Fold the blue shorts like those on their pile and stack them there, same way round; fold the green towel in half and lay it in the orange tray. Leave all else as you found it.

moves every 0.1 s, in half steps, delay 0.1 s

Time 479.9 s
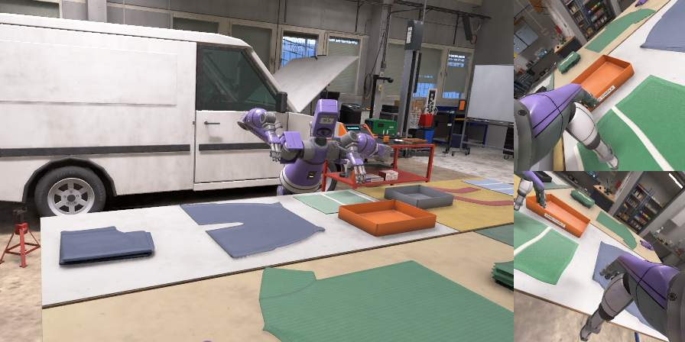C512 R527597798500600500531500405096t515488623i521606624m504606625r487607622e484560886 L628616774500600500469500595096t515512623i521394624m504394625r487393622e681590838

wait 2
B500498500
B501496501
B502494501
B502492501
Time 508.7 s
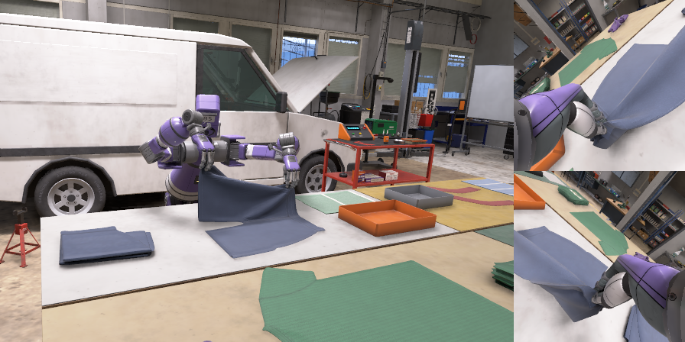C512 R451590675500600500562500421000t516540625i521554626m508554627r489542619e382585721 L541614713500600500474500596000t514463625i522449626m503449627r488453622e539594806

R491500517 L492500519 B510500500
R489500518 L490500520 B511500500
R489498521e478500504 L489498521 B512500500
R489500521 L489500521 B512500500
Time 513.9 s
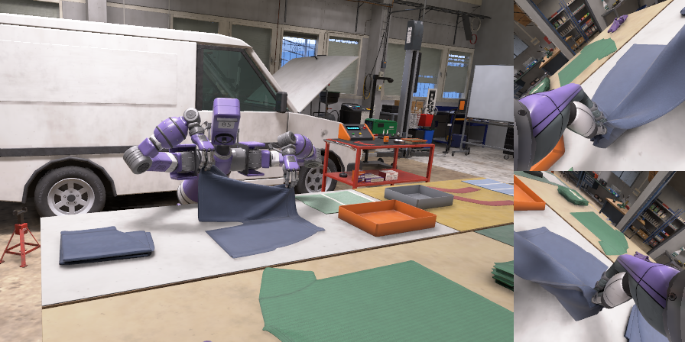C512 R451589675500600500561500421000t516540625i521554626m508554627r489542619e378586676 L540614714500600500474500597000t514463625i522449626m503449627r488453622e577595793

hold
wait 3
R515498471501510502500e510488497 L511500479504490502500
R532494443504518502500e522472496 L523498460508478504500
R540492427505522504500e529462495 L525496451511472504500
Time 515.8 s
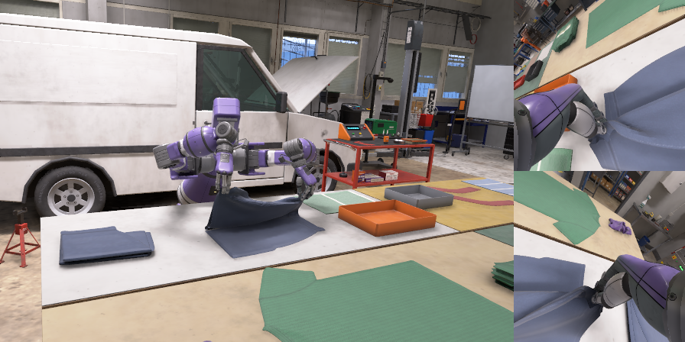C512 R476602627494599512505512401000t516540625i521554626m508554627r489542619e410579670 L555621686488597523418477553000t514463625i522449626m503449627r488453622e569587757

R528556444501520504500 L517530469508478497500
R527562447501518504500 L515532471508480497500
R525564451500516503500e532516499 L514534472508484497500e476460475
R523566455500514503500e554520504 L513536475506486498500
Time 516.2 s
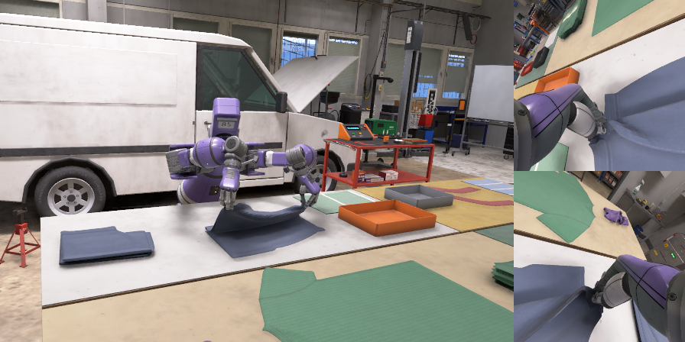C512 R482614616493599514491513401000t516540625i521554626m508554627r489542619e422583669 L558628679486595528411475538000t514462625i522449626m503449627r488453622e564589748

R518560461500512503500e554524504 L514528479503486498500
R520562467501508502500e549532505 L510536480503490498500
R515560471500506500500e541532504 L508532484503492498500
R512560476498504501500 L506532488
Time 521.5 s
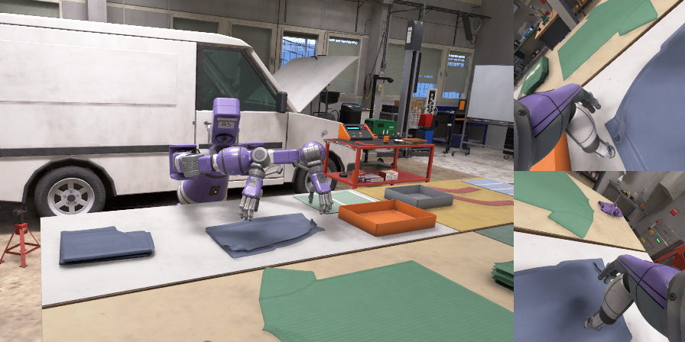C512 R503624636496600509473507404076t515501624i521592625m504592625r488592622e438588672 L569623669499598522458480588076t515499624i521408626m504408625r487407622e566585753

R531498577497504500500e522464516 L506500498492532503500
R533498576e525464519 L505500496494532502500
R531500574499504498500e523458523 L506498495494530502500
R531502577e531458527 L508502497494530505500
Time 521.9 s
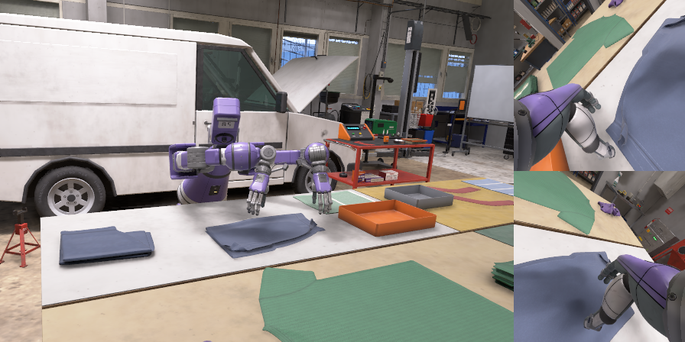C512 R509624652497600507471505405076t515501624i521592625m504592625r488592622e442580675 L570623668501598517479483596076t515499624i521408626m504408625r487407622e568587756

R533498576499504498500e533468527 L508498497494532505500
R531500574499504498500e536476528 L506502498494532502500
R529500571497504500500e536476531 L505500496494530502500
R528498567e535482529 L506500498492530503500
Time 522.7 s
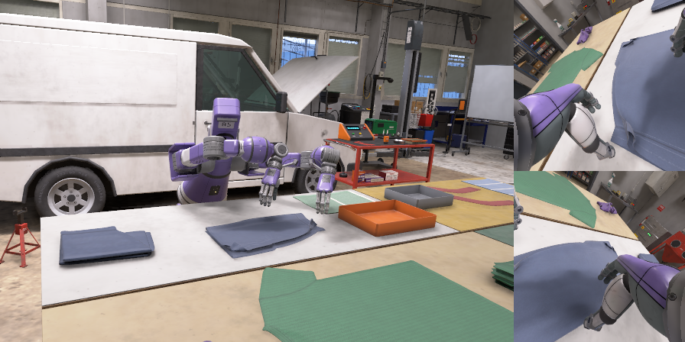C512 R522623682499600503465503406076t515501624i521592625m504592625r488592622e457571687 L572623667502600507526492596076t515499624i521408626m504408625r487407622e569592756

R522500551497502500500 L504498499494530502500
R521500547497502500500 L503500498494532502500
R517500542497504500500 L504502499495532504500
R515500536 L503500498495528504500
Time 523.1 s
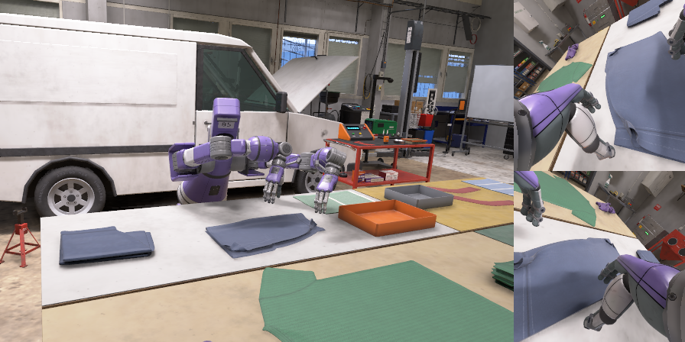C512 R526623692499600501463501407076t515501624i521592625m504592625r488592622e464571692 L573623666501600502547497588076t515499624i521408626m504408625r487407622e568594753

R510500523499502498500 L502500499497518502500
hold
hold
hold
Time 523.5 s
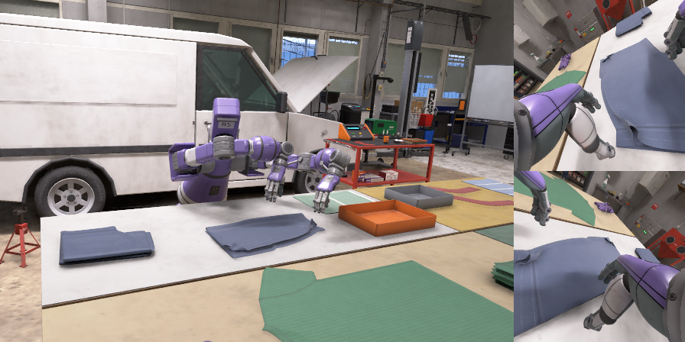C512 R528623696500600500462500407076t515501624i521592625m504592625r488592622e467572695 L573623666500600500556500583076t515499624i521408626m504408625r487407622e566594750

B500500499
B500503492
B501507479
B502512464
B502517451
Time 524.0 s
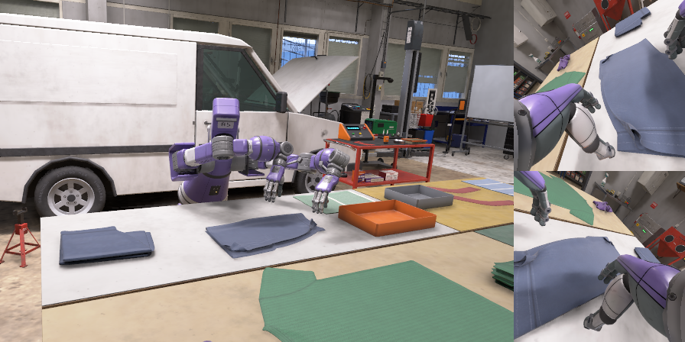C512 R526623695500600500460500408076t515501624i521592625m504592625r488592622e465572695 L571623663500600500558500581076t515499624i521408626m504408625r487407622e566594747

B503521439
B504524431
B504525426
B504525426
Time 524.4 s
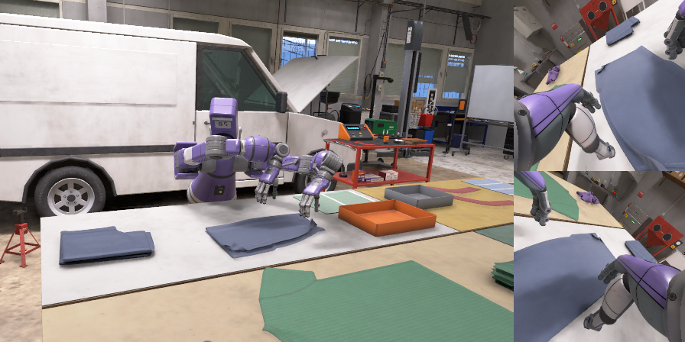C512 R517623685500600500445500417076t515501624i521592625m504592625r488592622e457572695 L556623646500600500571500570076t515499624i521408626m504408625r487407622e565594730

B504525427
B503522434
L502500499498500501500 B503519443
B502515455
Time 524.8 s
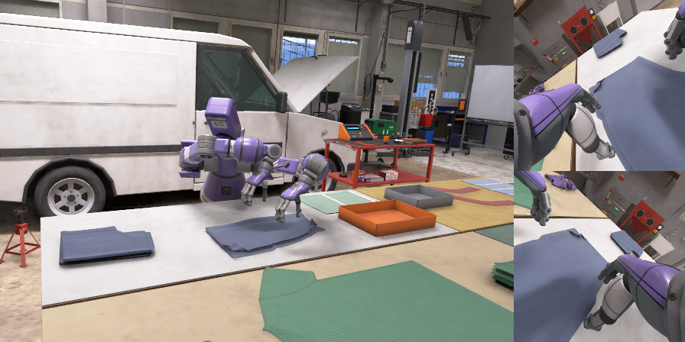C512 R504624675500600500429500430076t515501624i521592625m504592625r488592622e447572698 L534623629500600501584500554076t515499624i521408626m504408625r487407622e560594709

B502511468
B501506483
hold
hold
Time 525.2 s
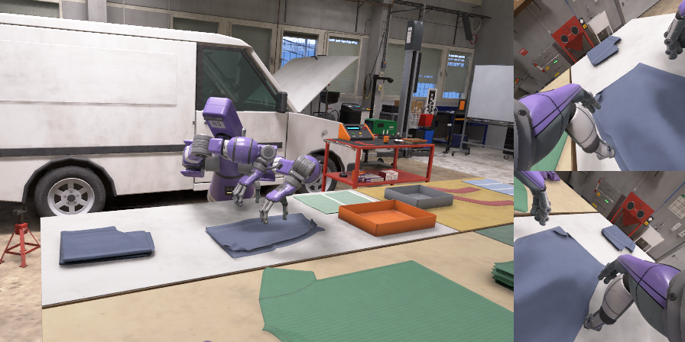C512 R497624671500600500422500438076t515501624i521592625m504592625r488592622e443572700 L522623622500600500589500545076t515499624i521408626m504408625r487407622e557594699

hold
hold
R499500498500498500500t500502500i500499500m500499500 L504500502i500499500r500501500
R494500492496492501500t500507500i500493500m500494500r500494500 L518500514500498500500t500494500i500505500m500506500r500506500
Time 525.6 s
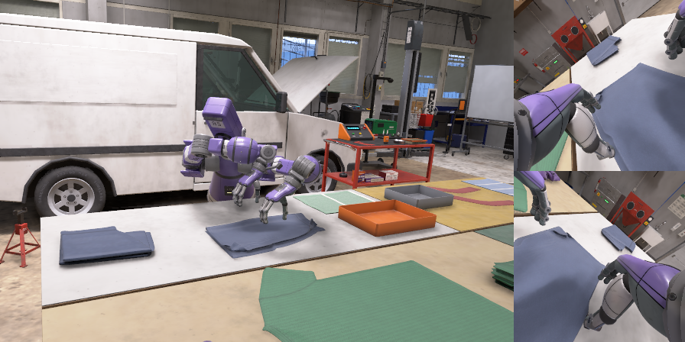C512 R497623671500600500422500437076t515501624i521592625m504592625r488592622e443572700 L522623622500600500589500545076t515499624i521408626m504408625r487407622e557594699

R487500482490484500500t500513500i500488500m500488500r500488500 L536500528500496500500t500488500i500511500m500512500r500512500
R483502475488480501500t500513500i500488500m500488500r500488500 L549502538500494500500m500512500r500512500
R483502471488478501500t500512500i500488500m500488500r500488500 L552502546500494500500t500489500i500510500m500512500r500512500
R483504465490478500500t500510500i500488500m500488500r500488500 L550502552500494500500t500490500i500511500m500512500r500512500
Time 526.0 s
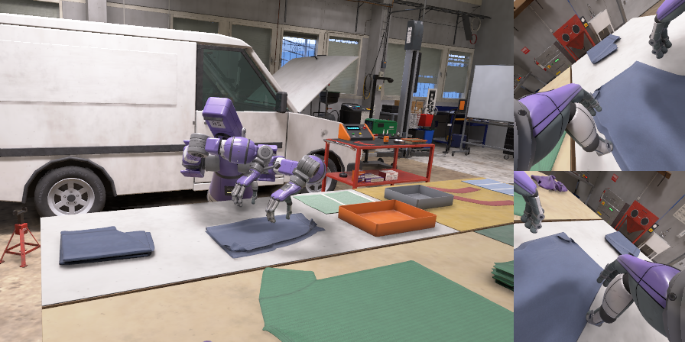C512 R494624667500600494430495429051t515514624i521580625m504581625r488581622e437571698 L530623628500600500588500548055t515488624i521418626m504420625r487419622e568596707

R483504461489478498500t500509500i500488500m500488500r500488500e464508489 L549504558501494502500t500490500i500512500m500512500r500512500
R483506458487480500500t500509500i500488500m500488500r500488500e465518487 L546504560501494502500t500491500i500513500m500512500r500512500
R485508454487480500500t500509500i500488500m500488500r500488500e466518488 L544506564502494499500t500490500i500514500m500513500r500512500
R485510451488480501500t500510500i500492500m500489500r500490500 L540508570502494499500t500490500i500513500m500508500r500510500
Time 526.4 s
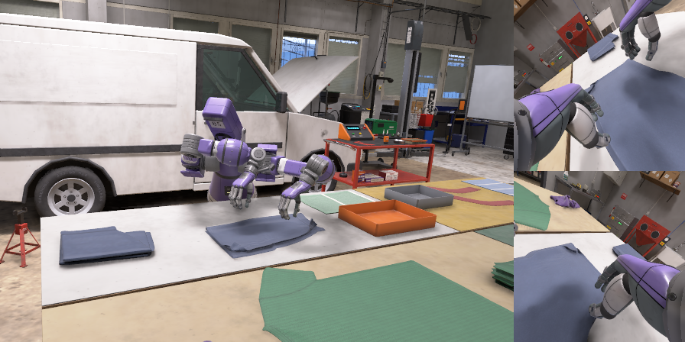C512 R491625659501599487440490420029t515524624i521567625m504568625r488568622e432572697 L539624639500600499586501551032t515478625i521431626m504433626r487432622e577598717

R487514450488480501500t500510500i500494500m500495500r500494500 L536512573501496502500t500489500i500507500m500506500r500505500
R490514447487480500500t500503499i500497499m500499499r500497500 L529512571501496502500t500495499i500505499m500503499r500503500
R490516444487478500500t501515495i499489497m500495498 L524512572500494500500t502484495i499511496m500507498
R493518445490478500500t500502500i500499500m500498500 L518514569502494499500t500497500i500501500m500501500
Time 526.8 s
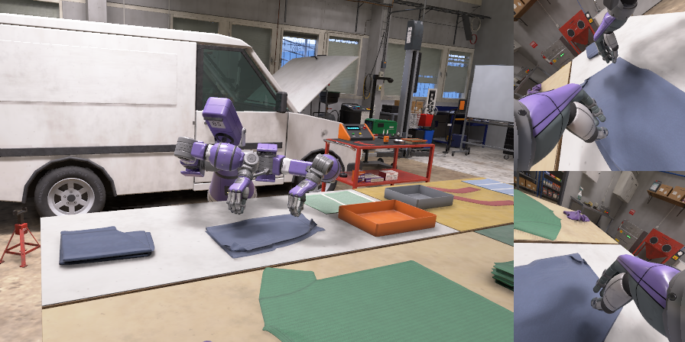C512 R489627648503598478453483414009t515534624i521558625m504559625r488558622e425575695 L547626654500600499584501555010t515466625i521442626m504442626r487441622e587600732

R493518445490480500500t501507498i500497499m500498499e479512496 L515518566503494500500t500493498i500503499m500502499
R495520444487480500500t502514495i500492497m501496499 L513520563501494502500t499505502i501495501m500498501
R496520445487478500500t500497501i500501501m500501501 L510522560501494502500t499503501
R498524451487478500500t500503499i500498499m500499500 L507522552i500497501
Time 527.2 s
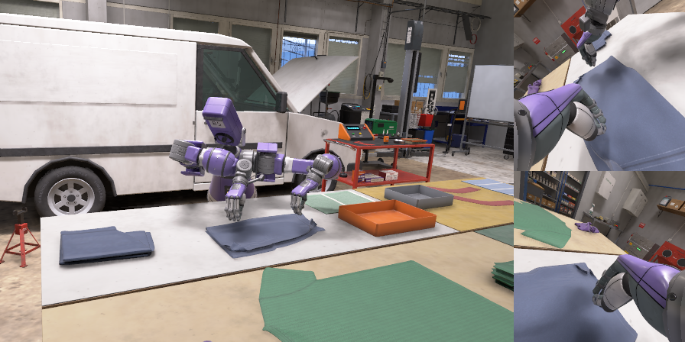C512 R488631636507596472467475409000t516542622i521553624m504555624r488558622e421578694 L550630668500600499581500559000t515460623i521446624m504445625r487442622e593599748

R498524451487480500500t499493503i500504501m500503501 L507524545500496500500m500499500
R499524456489480498500 L507524535500494500500
R501522459487478500500i500503501m500502501e483518498 L507526530502494499500
R501522464487480500500e484514499 L506524521502494499500
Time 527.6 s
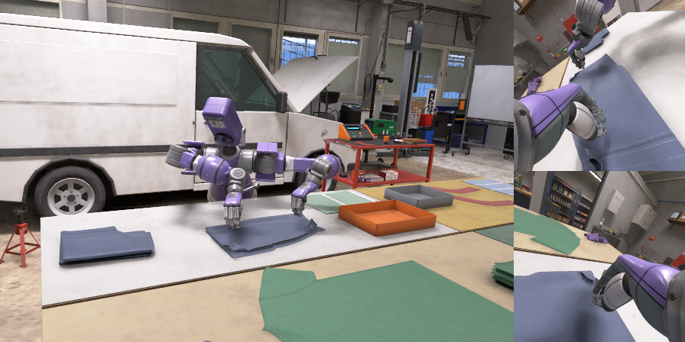C512 R488636625512593465481468407003t515538624i521556625m504556625r488558622e417584692 L551635678500600499579500562006t515464624i521443625m504443625r487442622e595598760

R500520467487480500500 L508524514501494502500
R498520471487478500500 L509522508501494502500
R499520476490478500500 L510522503500494500500
R497518480490480500500 L509520498500494500500
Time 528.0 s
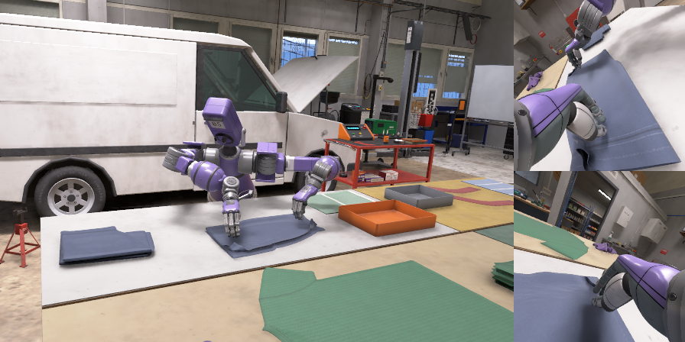C512 R488640618517590459496459409006t514536625i521557625m504557625r488558622e414588692 L553640681500600500576500565006t515464624i521443625m504443625r487442622e595598765

R498514481490482500500 L511518494500494500500
R499508476492488499500 L519510488
R497502467 L528504481
R499502463e520504497 L533500477
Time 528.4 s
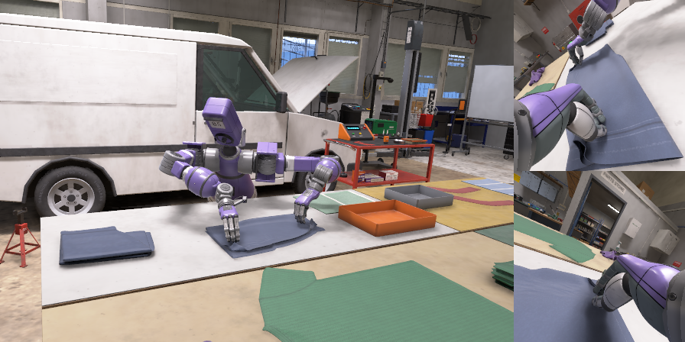C512 R488643613522587456507453412006t514536625i521557625m504557625r488558622e411592692 L555643680500600500574500568006t515464624i521443625m504443625r487442622e595598765

R498500461 L534500479
R498498461 L534500479
R498500464 L533500480
R498500464 L531500479
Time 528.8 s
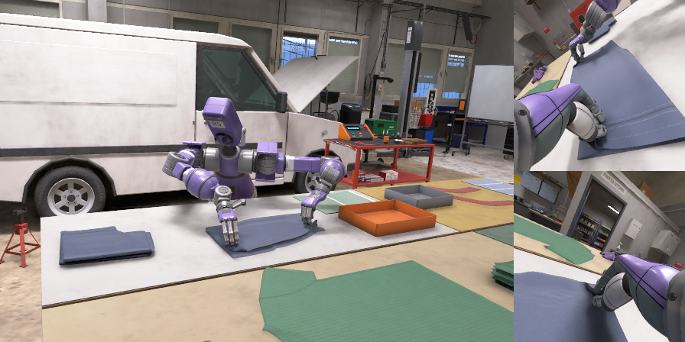C512 R487643605523587456507453412006t514536625i521557625m504557625r488558622e415593691 L563643676500600500574500568006t515464624i521443625m504443625r487442622e595598762

R497500462 L533500477
R498500461 L534500479
R498500461 L533500480
R498500461 L533500480
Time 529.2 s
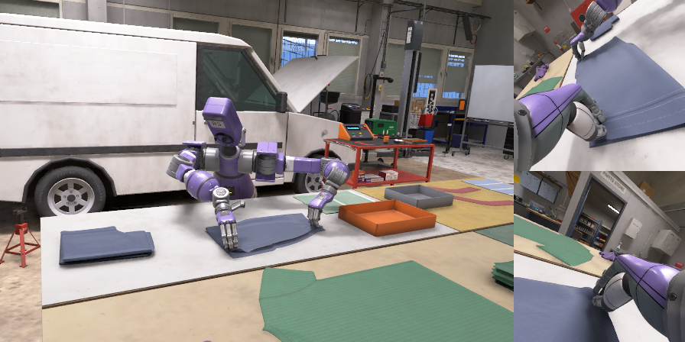C512 R487643597523587456507453412006t514536625i521557625m504557625r488558622e421596691 L569643671500600500574500568006t515464624i521443625m504443625r487442622e595599758

R497500462 L533500477
R499500463 L533500477
R498496464e545532503 L531498479
R498482474e532524503 L526482485
